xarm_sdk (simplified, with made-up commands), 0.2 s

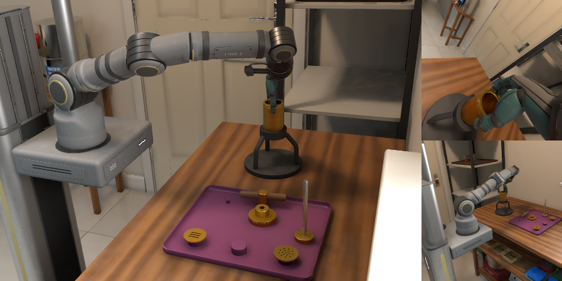R 546 194 184, 0 0 -100, -33 95 0, 59, tips 13 3 105, 18 75 105, 3 75 105. Base. Camera 856 -967 636, -36 84 -42, 93 37 -5
arm.set_servo_cartesian([545.6, 194.5, 184.0, 179.8, 0.0, -161.0])
arm.set_gripper_position(618)
arm.move_thumb(13.2, 3.4, 104.7)
arm.move_index(18.1, 74.7, 105.3)
arm.move_middle(3.1, 74.5, 105.3)
base.move(0.0, 0.0, 0.0)

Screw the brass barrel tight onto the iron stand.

arm.set_servo_cartesian([545.5, 194.7, 183.7, 179.8, -0.2, -160.8])
arm.set_gripper_position(614)
arm.move_thumb(13.2, 3.3, 104.7)
arm.move_index(18.1, 73.6, 105.3)
arm.move_middle(3.1, 73.4, 105.3)
base.move(0.2, -0.1, 0.0)
